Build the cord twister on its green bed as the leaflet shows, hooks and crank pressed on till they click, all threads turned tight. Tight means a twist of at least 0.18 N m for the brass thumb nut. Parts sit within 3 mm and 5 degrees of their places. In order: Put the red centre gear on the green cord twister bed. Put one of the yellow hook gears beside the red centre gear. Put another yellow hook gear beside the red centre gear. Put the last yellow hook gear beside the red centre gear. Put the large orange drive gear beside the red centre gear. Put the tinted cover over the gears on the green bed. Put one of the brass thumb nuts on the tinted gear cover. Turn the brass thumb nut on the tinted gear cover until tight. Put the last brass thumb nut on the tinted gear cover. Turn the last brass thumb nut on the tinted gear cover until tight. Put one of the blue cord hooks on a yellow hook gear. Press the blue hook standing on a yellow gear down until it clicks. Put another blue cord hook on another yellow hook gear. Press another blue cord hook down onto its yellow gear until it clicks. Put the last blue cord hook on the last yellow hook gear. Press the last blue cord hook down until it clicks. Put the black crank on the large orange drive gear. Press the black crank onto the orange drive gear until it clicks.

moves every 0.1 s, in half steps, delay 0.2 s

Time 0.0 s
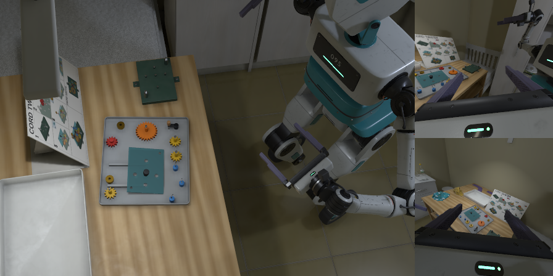C560 R532838565432534435430498572128e565864664 L576891475441510580574467558128e681918438

hold
B502500504
B506500515
B512500529
B517501543
R500500496 L501502497 B522501554
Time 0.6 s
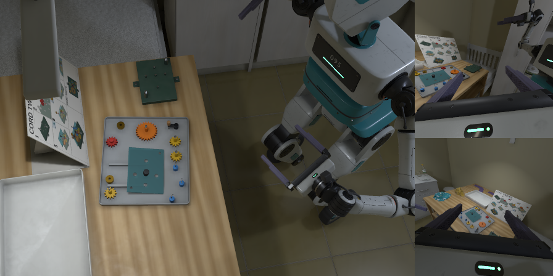C560 R531838560434534433428498570128e562864662 L578891472439510579572467561128e682918438

R500500496 B525501563
B528502569
B528502571
L502500499 B528502570
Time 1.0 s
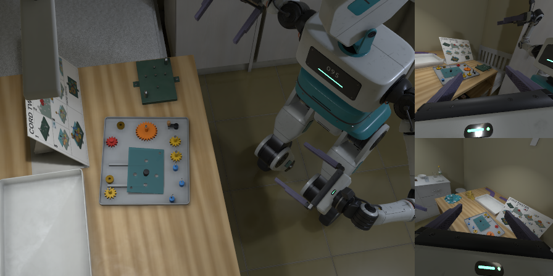C560 R524838532447534422417498556128e540864640 L586891454426510567561467572128e694918438

B526502566
B524501558
B520501549
L498498501 B514501537
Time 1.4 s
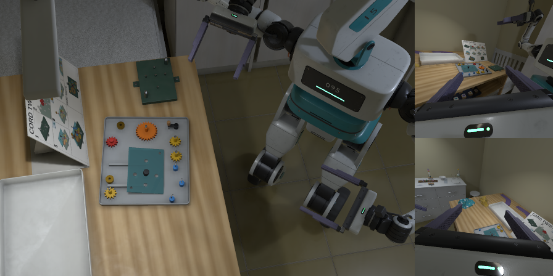C560 R523838497464534413407498537128e515864606 L600891434414510550544467583128e709918442

B509500523
B504500509
R499500506 L497500502 B507500501
B518500499
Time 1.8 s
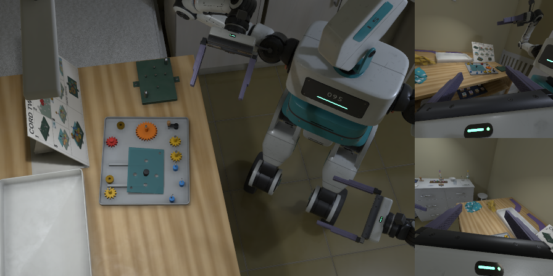C560 R525838481473534410404498528128e505864585 L608891426409510541536467587128e717918445

B531500500
B543500500
B552500500
B558500500
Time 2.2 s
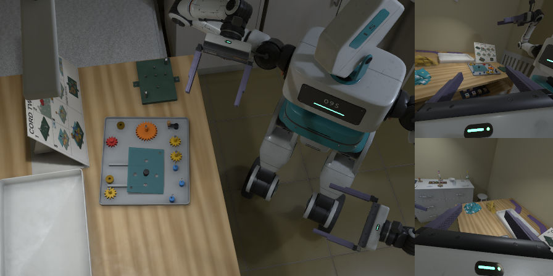C560 R521838473473534410404498528128e502864578 L604891417409510541536467587128e714918438

B561500500
R499500498 B561500500
B559500500
B553500500
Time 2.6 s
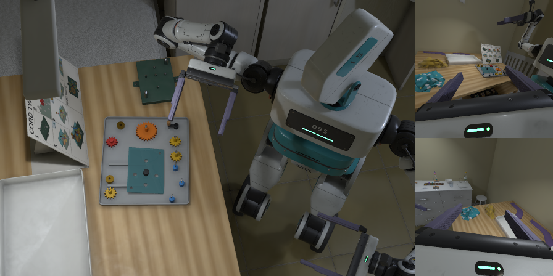C560 R509838450473534410404498528128e491864555 L592891394409510541536467587128e703918416

B544500500
B533500500
B521500500
B509500500
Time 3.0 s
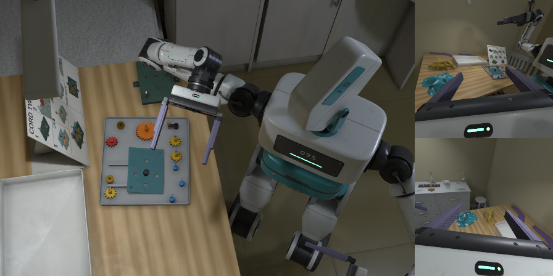C560 R500838429473534410404498528128e480864534 L582891373409510541536466587128e692918394

B501500496
B499500488
B500500478
L497502499 B501500468
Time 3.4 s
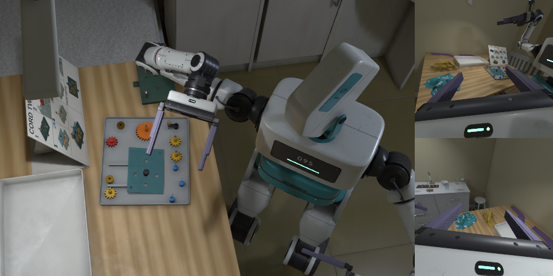C560 R498838427472534410404498529128e478864529 L580891371410510542537467587128e690918389

R498500501 B502500460
R499500503 B502500452
B502500445
L498498501 B502500438
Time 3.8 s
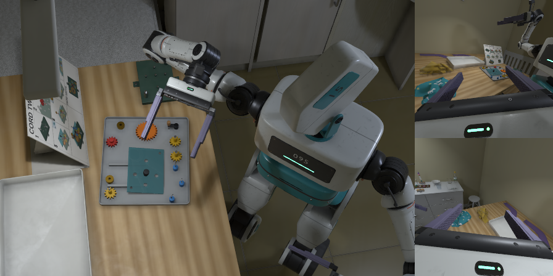C560 R492838439463534414408498539128e483864541 L568891374415510551546467583128e681918382

B502500433
B502500429
R499500503 B502500425
B502500422
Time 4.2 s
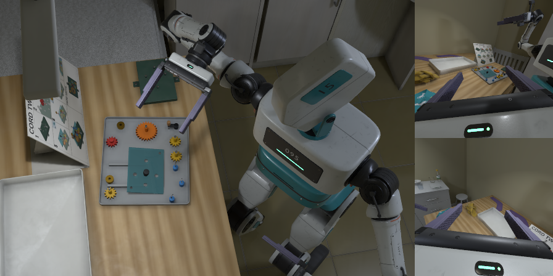C560 R486838461447534423417498556128e496865562 L548891383427510567561467572128e660918369

B502499421
L500500500500500500500 B502499421
B502500422
B502500424
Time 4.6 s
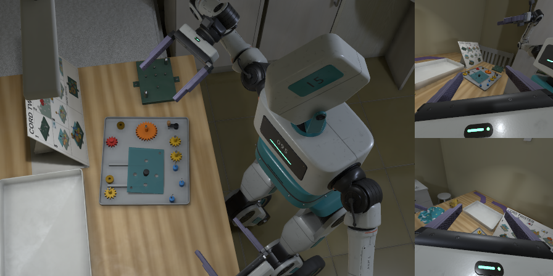C560 R485838491430534438433498574128e518865585 L526891399445510583577467555128e632918358

B501500428
B501500432
B502500437
R499500498 B502500443
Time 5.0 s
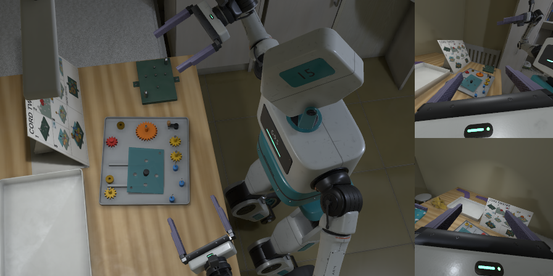C560 R491838518417534455452498588128e545865602 L509891420466510593587467536128e602918355

B501500451
L502500499 B501500459
R501500497 B501500467
B501500475
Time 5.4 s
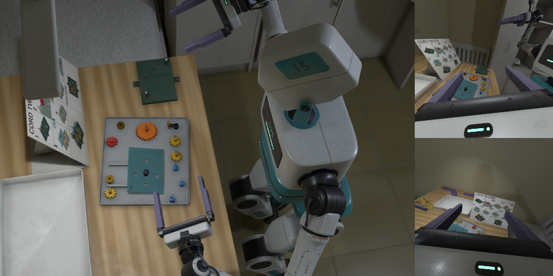C560 R498838536411534470468498595128e568865611 L500891436482510598592467521128e580918357

L499500498 B500500485
L501500497
hold
R499500498
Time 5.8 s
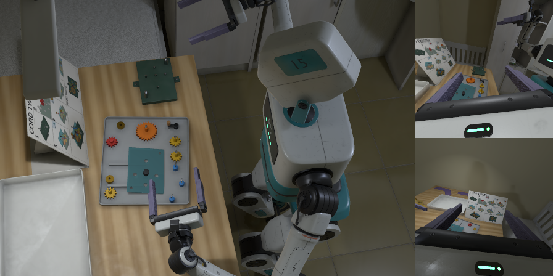C560 R502838543409534476474498597128e579865613 L497891443488510599593467515128e570918360

hold
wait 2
R498500501
R492500505497500499500
R481504515493502497500
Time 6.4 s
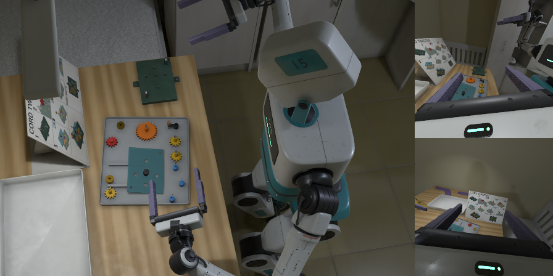C560 R502838542409534476474498596128e579864613 L498891443488510599593467515128e571918359

R468508525490504495500
R454516532486504493500
R440526536482506490500e459544495
R428540536481508486500e446552490
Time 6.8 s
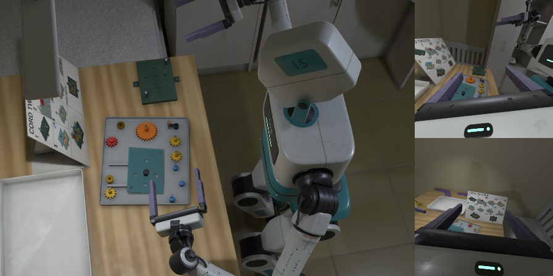C560 R498839545410535475475503597128e576868613 L498891443488510599593467515128e571918359

R419556533481508481500e439556482
R408576523483506477500e437558476
R401596509487504475500e427564464
R401614490490504473500e423564454
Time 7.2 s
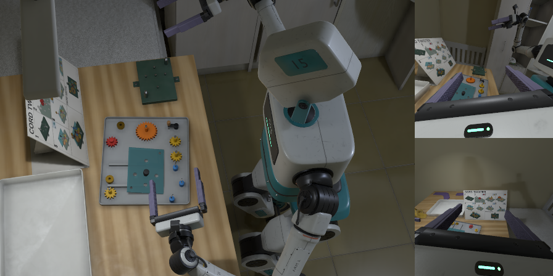C560 R482848553413541474481520596128e565879610 L498891443488510599593467515128e571918359

R405626466496502472500e421558444
R415634445502498470500e424550437
R426636426509496470500e423542428
R441632412515494471500e427536423
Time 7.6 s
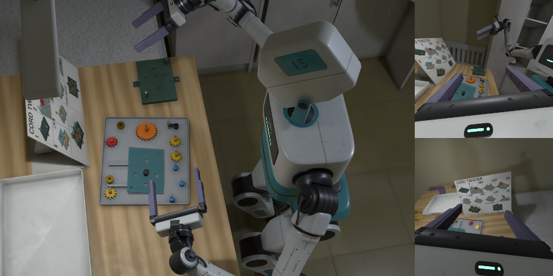C560 R461872551423557472488530594128e548893601 L498891443488510599593467515128e571918359

R455622403517492475500e435530421
R469610403520490480500e444524420
R481596408525488484500e451518424
R488578415523488488500e459512429
